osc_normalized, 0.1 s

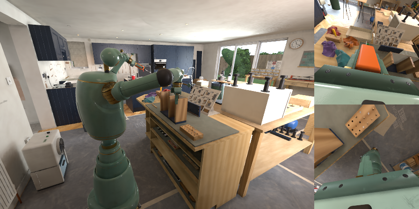R 495 -238 1128, -1 -1 -100, -43 -90 1, 0. L 467 491 1359, 87 0 -49, -2 -100 -2, 42. Base. Camera -32 -1019 1431, 40 86 -32, 90 -43 -1

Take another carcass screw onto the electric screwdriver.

[0.000, 0.000, 0.000, 0.000, 0.000, 0.000, 1.00, 0.000, 0.000, 0.000, 0.000, 0.000, 0.000, 0.42, 0.001, -0.006, 0.000]
